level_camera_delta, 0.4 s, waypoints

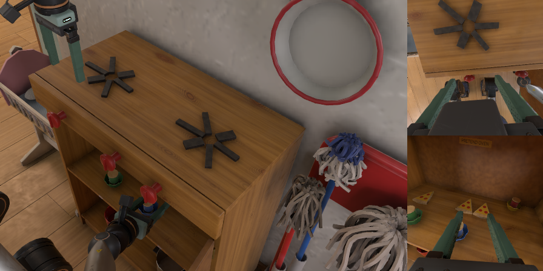R -73 841 587, 41 38 83, 90 -2 -43, 48. L -265 489 679, 0 100 0, 77 0 -64, 80. Camera 1283, 4 71 71, 100 -6 0

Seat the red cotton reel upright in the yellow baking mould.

R460485482502466500500
